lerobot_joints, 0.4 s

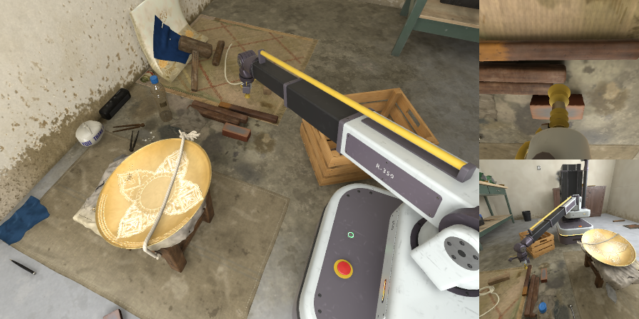R joints 40 74 237 214 0 -74 34, 734 -577 126, -1 0 -100, -96 -27 1, 40. Torso joints 74. Camera 362 324 1023, 24 -52 -82, -92 -40 -2
{"j1.pos": 40.1, "j2.pos": 74.1, "j3.pos": 237.0, "j4.pos": 213.7, "j5.pos": -0.4, "j6.pos": -74.3, "j7.pos": 34.4, "grip.pos": 100, "t1.pos": 73.5}

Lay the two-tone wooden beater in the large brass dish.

{"j1.pos": 40.2, "j2.pos": 73.0, "j3.pos": 240.9, "j4.pos": 217.6, "j5.pos": -0.3, "j6.pos": -73.0, "j7.pos": 34.2, "grip.pos": 100, "t1.pos": 73.5}
